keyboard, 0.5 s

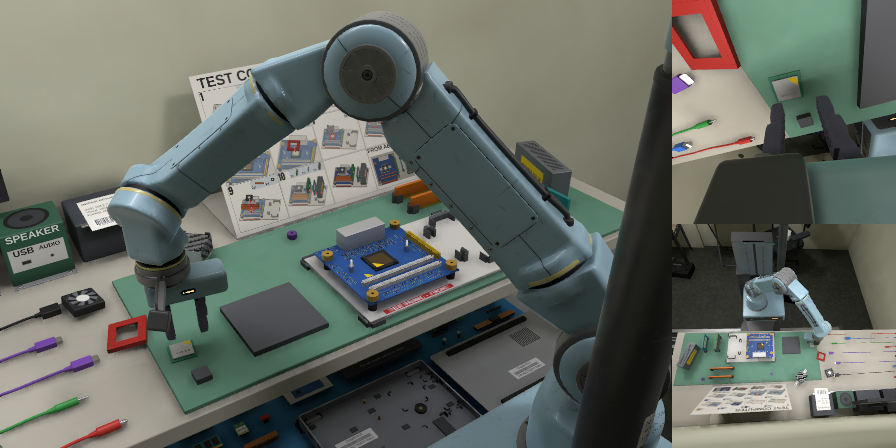R -233 572 709, 1 100 0, 93 0 36, 33. Base. Camera 625, -1 50 86, 100 2 0

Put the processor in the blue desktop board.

> a10 f9 s3 q2
